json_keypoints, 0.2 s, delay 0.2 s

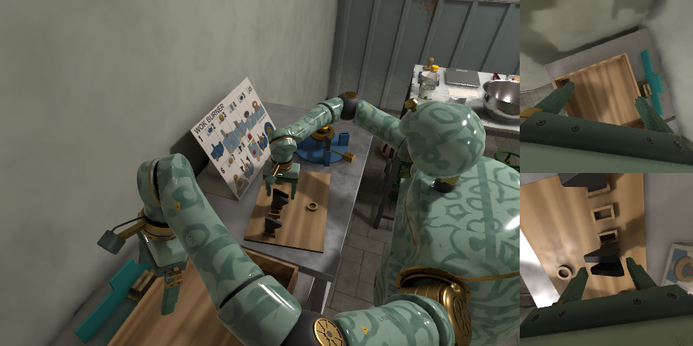R 503 -128 74, 0 0 -100, 98 19 0, 69. L 551 388 308, 17 29 -94, 84 -54 -2, 110. Base. Camera 246 588 815, 32 -69 -65, -92 -40 -3
{"right": {"points": [502.7, -128.0, 193.5, 459.2, -136.3, 73.4, 546.9, -118.9, 73.6]}, "left": {"points": [531.2, 353.0, 421.1, 606.0, 353.2, 306.9, 496.7, 423.4, 309.3]}, "base": [0.0, 0.0, 0.000]}

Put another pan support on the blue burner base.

{"right": {"points": [502.9, -127.2, 191.1, 479.2, -131.6, 71.0, 527.6, -122.0, 71.2]}, "left": {"points": [531.1, 352.9, 421.2, 605.9, 353.1, 307.0, 496.5, 423.3, 309.4]}}
